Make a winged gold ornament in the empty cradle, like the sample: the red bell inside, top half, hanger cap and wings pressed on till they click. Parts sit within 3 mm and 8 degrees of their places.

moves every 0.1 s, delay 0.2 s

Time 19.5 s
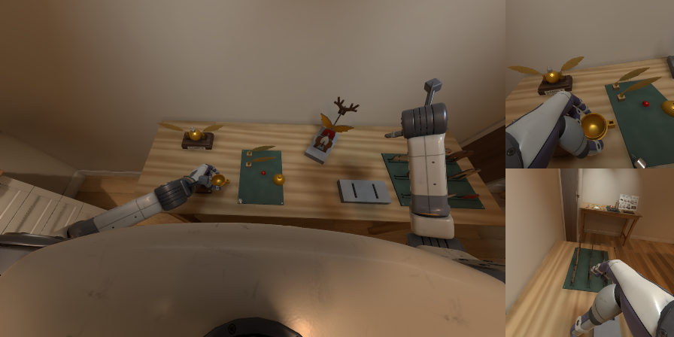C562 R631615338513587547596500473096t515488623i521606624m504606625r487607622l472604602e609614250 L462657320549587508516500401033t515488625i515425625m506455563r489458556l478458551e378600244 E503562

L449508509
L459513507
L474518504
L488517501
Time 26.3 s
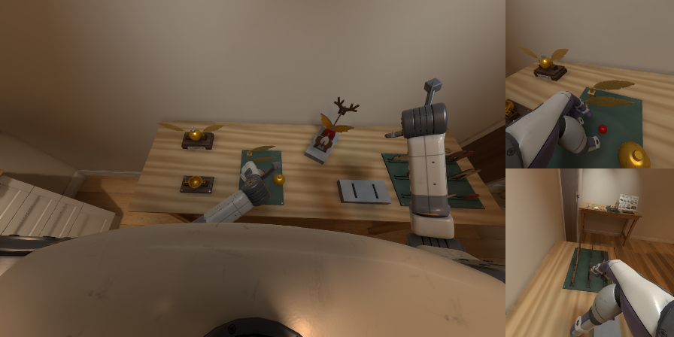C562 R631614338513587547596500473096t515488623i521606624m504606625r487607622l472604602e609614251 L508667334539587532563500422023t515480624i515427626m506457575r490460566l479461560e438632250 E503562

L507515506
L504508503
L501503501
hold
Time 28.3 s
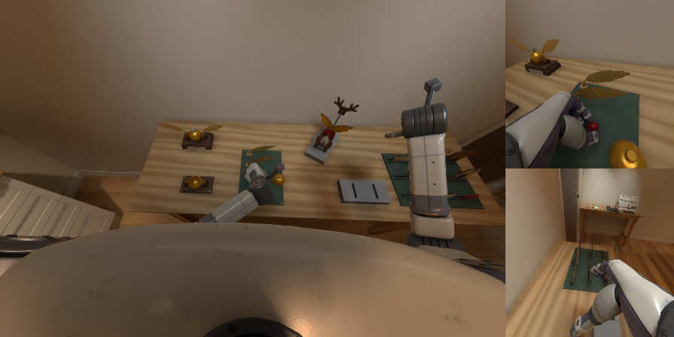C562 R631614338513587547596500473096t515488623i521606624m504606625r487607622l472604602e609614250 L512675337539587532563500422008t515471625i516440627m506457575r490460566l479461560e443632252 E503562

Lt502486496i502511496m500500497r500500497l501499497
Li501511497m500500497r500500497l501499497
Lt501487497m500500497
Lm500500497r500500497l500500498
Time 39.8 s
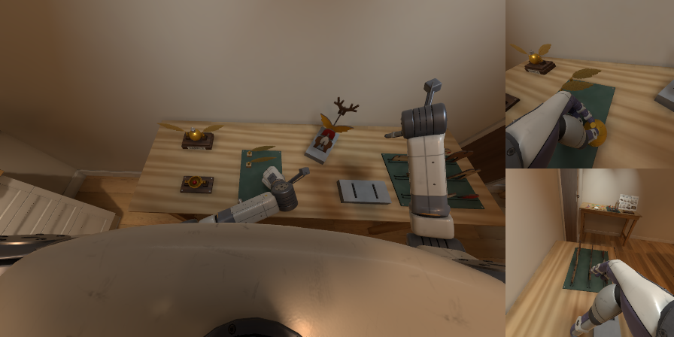C562 R631615338513587547596500473096t515488623i521606624m504606625r487607622l472604602e609614250 L530669329537588530563500422002t515467624i516443626m506456570r490460561l479460556e452630261 E503562

L496490500500498500500
L491480499500497500500
L476476498500494500500m500500497r499499498l500499498
L461478497500492500500e476503493
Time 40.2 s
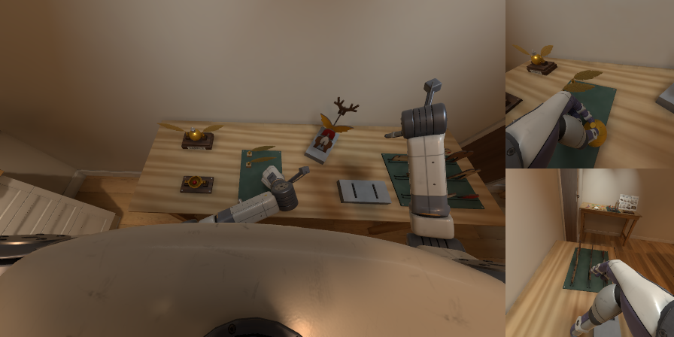C562 R631615338513587547596500473096t515488623i521606624m504606625r487607622l472604602e608614250 L529667329536588530564500423002t515466624i516443626m506456566r491459558l479459553e452630260 E503562

L451482496500491500500e468503492
L448485496500492500500m500499498r500498499e465501490
L447488496500492500500e464500488
L446490496500492500500e463498487
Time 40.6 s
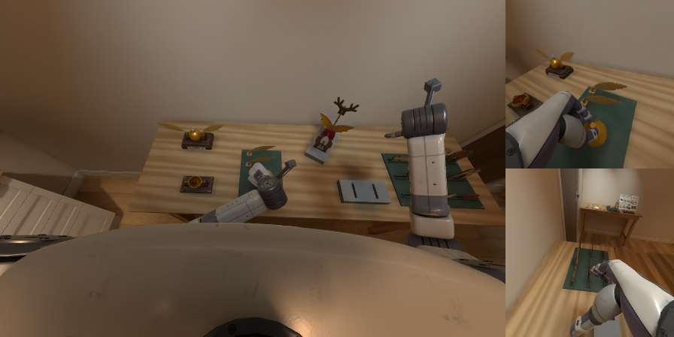C562 R631615338513587547596500473096t515488623i521606624m504606625r487607622l472604602e609614250 L512658328533588534572500431002t515466624i516443626m506456564r490459556l478458551e443631258 E503562

L445491496500492500500e463496486
L445492496500492500500e462494486
L446493496500492501500e463492486
L445494496500492501500e463489485
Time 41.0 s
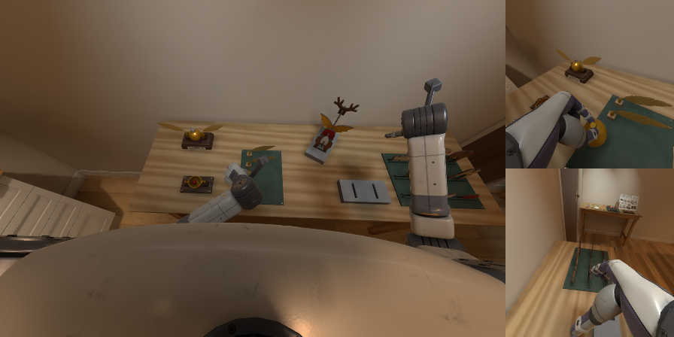C562 R631615338513587547596500473096t515488623i521606624m504606625r487607622l472604602e608614250 L490653326529588537579499439003t515466624i516443626m506455563r490457556l478458551e428631252 E503562

L445496496500492500500e462487484
L445497496500492500500e461485483
L445498496500492500500e462482483
L446500496500492500500e464480483
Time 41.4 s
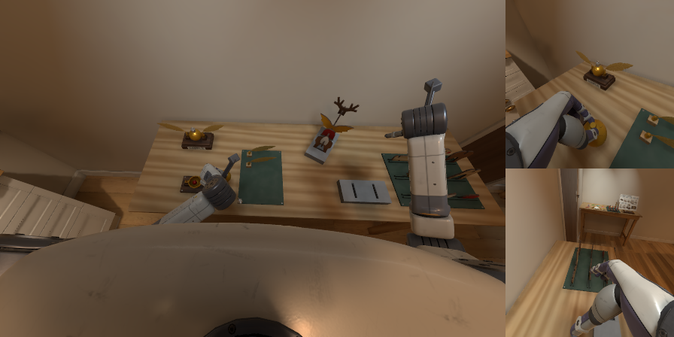C562 R631615338513587547596500473096t515488623i521606624m504606625r487607622l472604602e608614250 L467651325525588541586499449003t515466624i516443626m506455563r490457556l478458551e412626246 E503562

L447504496500491500500e467479483
L451508496500491501500e473481484
L465515498500492501500e485488488
L481520499499495500500
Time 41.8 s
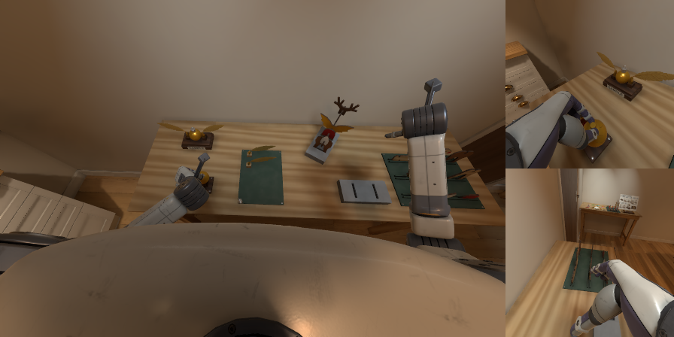C562 R631615338513587547596500473096t515488623i521606624m504606625r487607622l472604602e609614250 L444652323520588543591499459003t515466624i516443626m506455563r490457556l478458551e397618239 E503562

L493514499500497500500
L499506499
L501501500
hold
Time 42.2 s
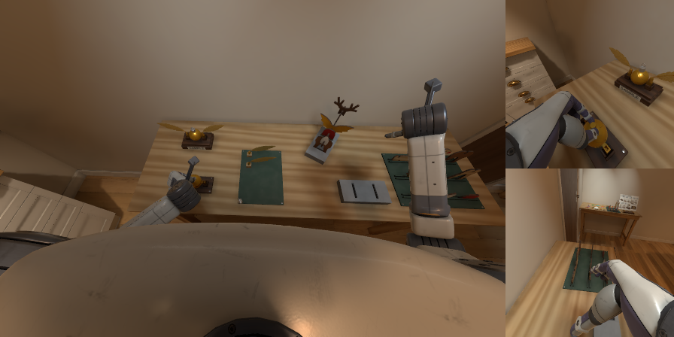C562 R631615338513587547596500473096t515488623i521606624m504606625r487607622l472604602e609614250 L437658322517588544594499465003t515466624i516443626m506455563r490457556l478458551e392615235 E503562

hold
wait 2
L499503501
L499507502
L499509502499500501500
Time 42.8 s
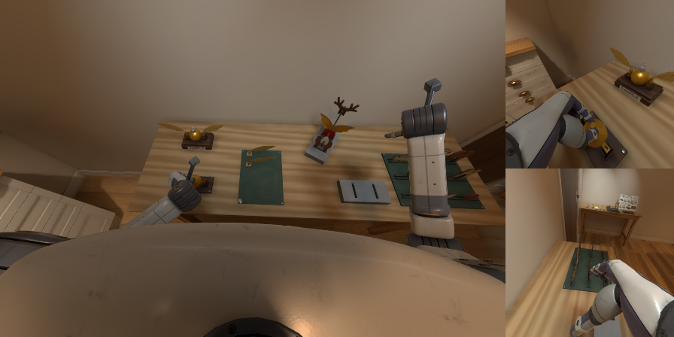C562 R631615338513587547596500473096t515488623i521606624m504606625r487607622l472604602e609614250 L437658323517588545594500465003t515466624i516443626m506455563r490457556l478458551e393615235 E503562

L500508501
L500505500500500500500
hold
hold
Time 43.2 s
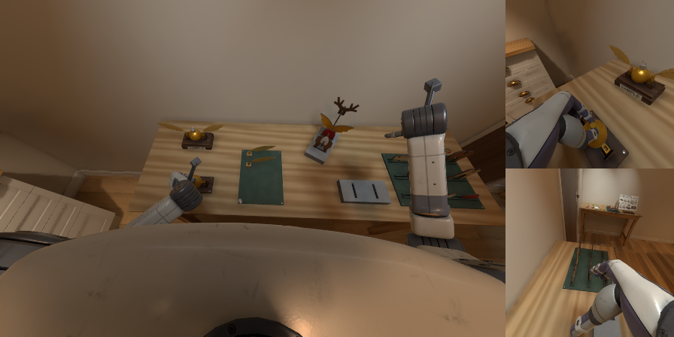C562 R631615338513587547596500473096t515488623i521606624m504606625r487607622l472604602e608614250 L436661323516588544594500465003t515467624i516443626m506455563r490457556l478458551e394616235 E503562

hold
hold
L501503499
L501504498
L501506498
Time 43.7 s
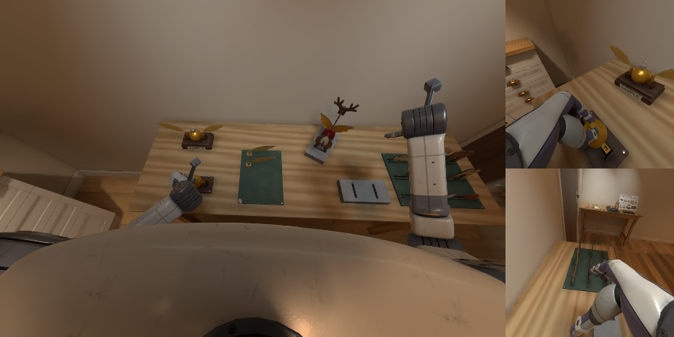C562 R631615338513587547596500473096t515488623i521606624m504606625r487607622l472604602e608614251 L436661323516588545594500465003t515467624i516443626m506455563r490457556l478458551e393616235 E503562

L501509498
L500511498
L500514498
L500516498
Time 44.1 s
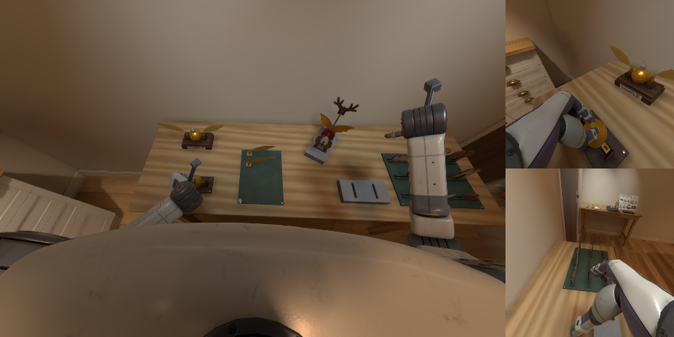C562 R631615338513587547596500473096t515488623i521606624m504606625r487607622l472604602e608614251 L436661323516588545594501465003t515467624i516443626m506455563r490457556l478458551e393616235 E503562

L500518498t500490497i501510496m500500501
Lt500492498i501508497m500501503r500501502l501501501
hold
L501514499t500492498m500501503r500501503l501501503
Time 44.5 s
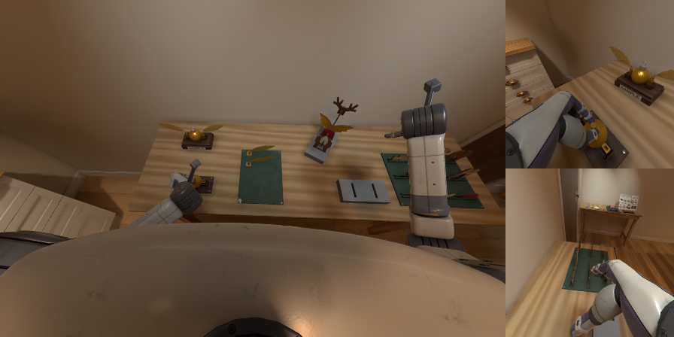C562 R631615338513587547596500473096t515488623i521606624m504606625r487607622l472604602e608614251 L436661324516587547594501465003t516467624i516443625m506455563r490457556l478458551e393616235 E503562

L501510499
L501506500e500500503
L501503500
L501502500m500500502r500500501
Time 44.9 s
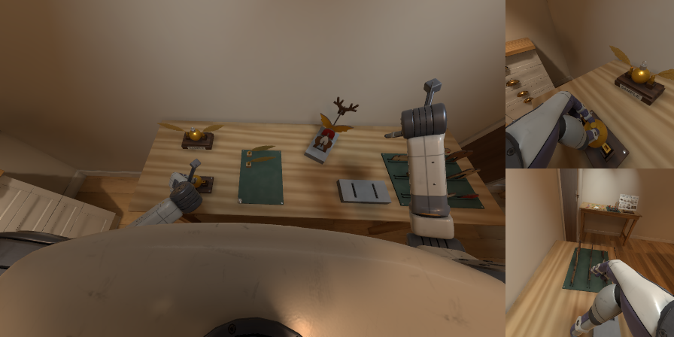C562 R631615338513587547596500473096t515488623i521606624m504606625r487607622l472604602e608614251 L436661323516588546594501465003t516468624i516443625m506456566r490458559l479460554e393616234 E503562

hold
L501502499
Lt501489497i502510497m500500499r500500499
hold
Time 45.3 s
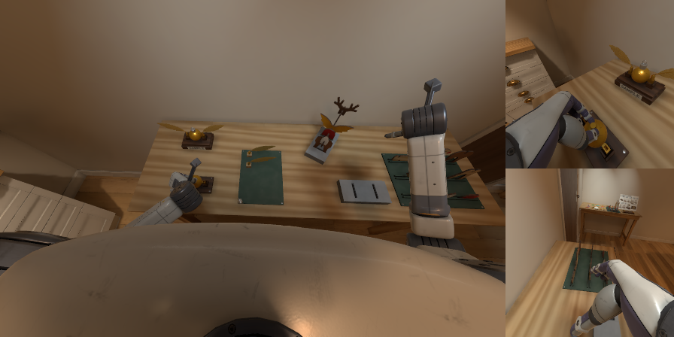C562 R631615338513587547596500473096t515488623i521606624m504606625r487607622l472604602e609614250 L436661323516588545594500465003t515468624i516443625m507456568r490458560l479460554e393616235 E503562

Lt501487497i502512496m500500497r500500498l500500498
L500500500500500500500t501486496i502513495r500499498
Lt501485495i502515494m500500497
hold
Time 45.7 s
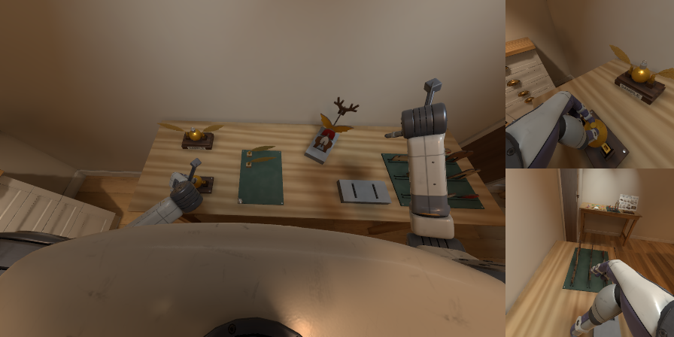C562 R631615338513587547596500473096t515488623i521606624m504606625r487607622l472604602e609614251 L437661323516588544594500465003t515467625i516443626m507456566r490458559l479460553e393616235 E503562

Lt502485495m500499498r499499498l500499499
Lt501491498i501509497m500500499r500500499
L500501500t500498500i500502500m500500501r500501500l500500501
L501502499t500502500i500498500r500500501l500501501
Lt500504500i500496500r500500501
Lt500507499i499492499m500500502r500500502l500501501
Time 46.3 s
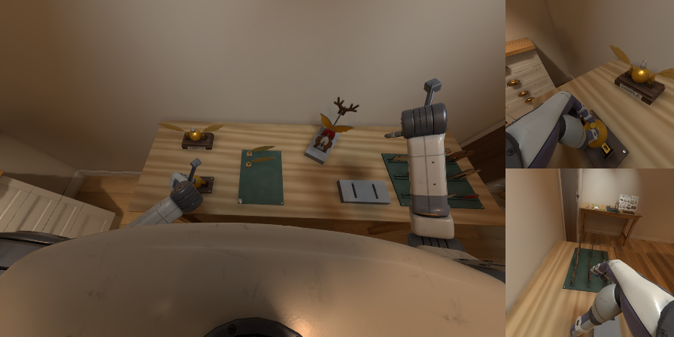C562 R631615338513587547596500473096t515488623i521606624m504606625r487607622l472604602e609614250 L437661323516588545594500465003t515468625i516443626m507456564r490458557l478459552e393616235 E503562

Lt500506500i499491500m500501505r500500503l500500503
Lt500502500i499493500m500500504r500499504
Lt500499500i500498500m500499504r500502505l501500503
Lm499499503
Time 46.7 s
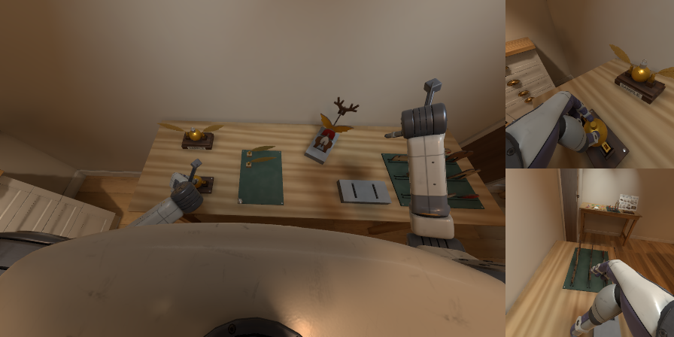C562 R631615338513587547596500473096t515488623i521606624m504606625r487607622l472604602e609614250 L437662323516588544594500465012t515473624i515436625m507456567r490458559l478460554e394616234 E503562

Lr500502503l500500502
L500499500i500501500m500500502r500500502l500500502
L499496499m500500502r500500502
L499493498
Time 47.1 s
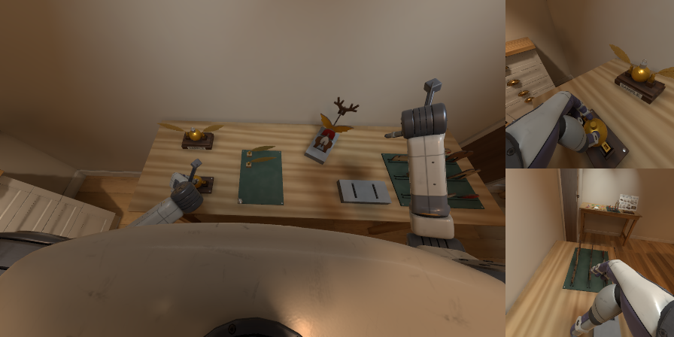C562 R631615338513587547596500473096t515488623i521606624m504606625r487607622l472604602e608614250 L437662323516588544594500465013t515473624i515433625m506456571r490460564l478460557e394616234 E503562

L499492498l500501501
L499493498m500501501
hold
Lm500501501l501500501
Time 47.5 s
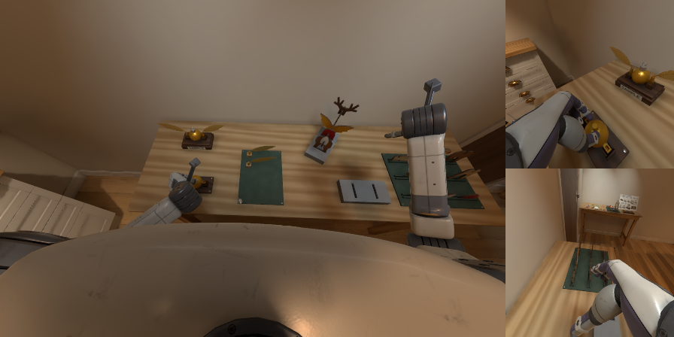C562 R631615338513587547596500473096t515488623i521606624m504606625r487607622l472604602e609614250 L436659322516588545594500465013t515473624i515434625m506456573r490460566l478461559e393615234 E503562

Lm500500501
hold
L500499500
L498492500500498500500
L494484500500495500500
L488481506500491499500
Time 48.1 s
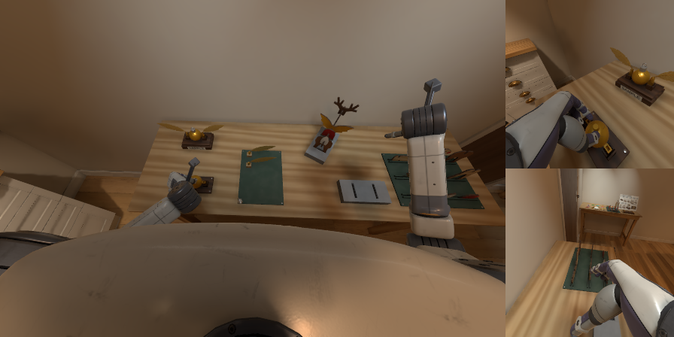C562 R631615338513587547596500473096t515488623i521606624m504606625r487607622l472604602e609614250 L436658322516588544594500465012t515473624i515434625m506456574r490460566l479461560e393615234 E503562

L481482514500487499500e504504512
L479485518501487500500e503504515
L480488517501490500500
L488493510500494500500
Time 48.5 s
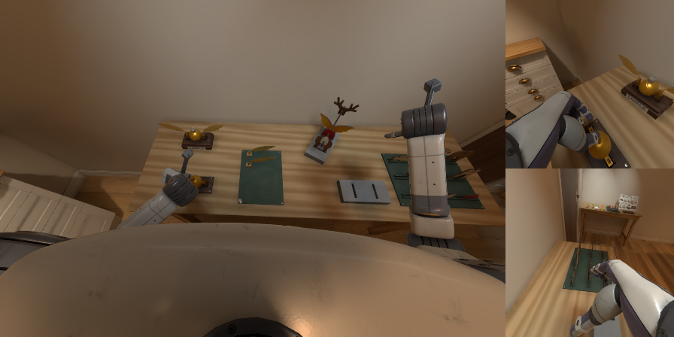C562 R631615338513587547596500473096t515488623i521606624m504606625r487607622l472604602e608614251 L431651324512588546597499477012t515473624i515434625m506456574r490460566l479461560e394616236 E503562

L495497504
L499500500
hold
L500500500
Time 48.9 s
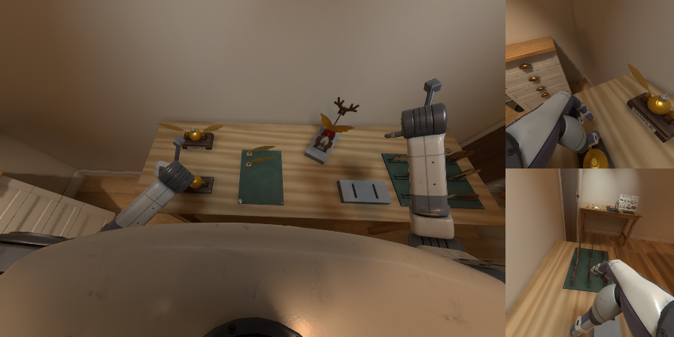C562 R631615338513587547596500473096t515488623i521606624m504606625r487607622l472604602e609614250 L426648329507588547599500486012t515473624i515434625m506456574r490460566l479461560e395617240 E503562

B500502498
B499508489
B499519475
B500531459
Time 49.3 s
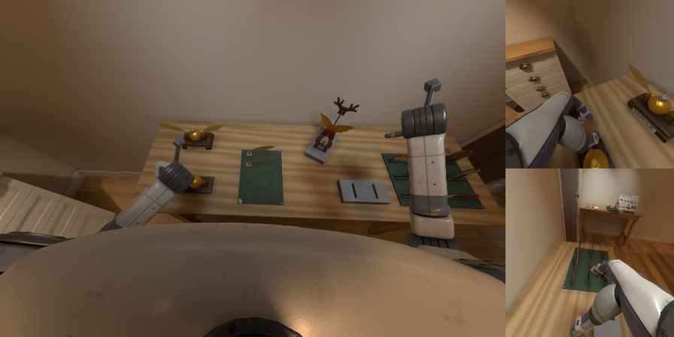C562 R631615338513587547596500473096t515488623i521606624m504606625r487607622l472604602e608614250 L426648329507588548599500486012t515473624i515434625m506456574r490460566l479461560e394617240 E503562

B498542447
B495549437
B493555430
B491556427
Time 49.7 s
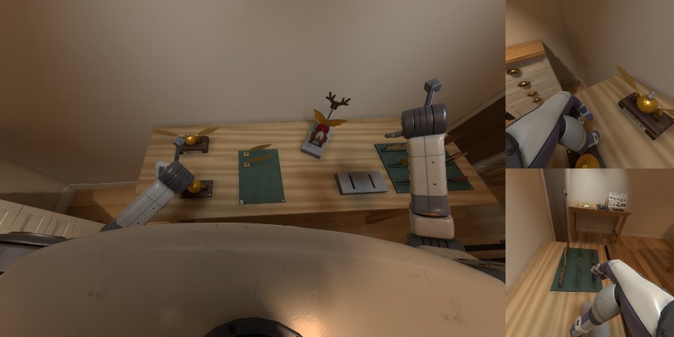C562 R631615338513587547596500473096t515488623i521606624m504606625r487607622l472604602e608614250 L425648329506588548599500487012t515473624i515434625m506456574r490460566l479461560e394617240 E503562

B487556426
B484552430
B484546438
B485538447
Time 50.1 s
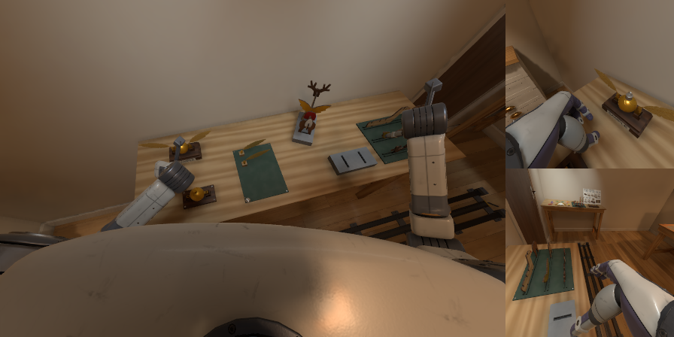C562 R631615338513587547596500473096t515488623i521606624m504606625r487607622l472604602e609614250 L426648329507588548599500487012t515473624i515434625m506456574r490460566l479461560e395617240 E503562

B487527460
B492516475
B497507489
hold
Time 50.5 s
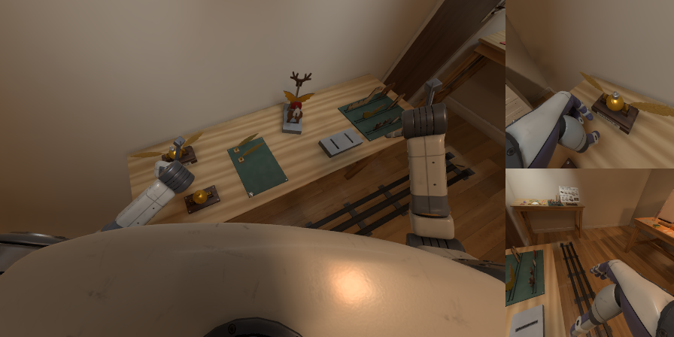C562 R632614338513587547596500473096t515488623i521606624m504606625r487607622l472604602e610614251 L426648329507588548599500486012t515473624i515434625m506456574r490460566l479461560e396617241 E503562

hold
hold
hold
hold
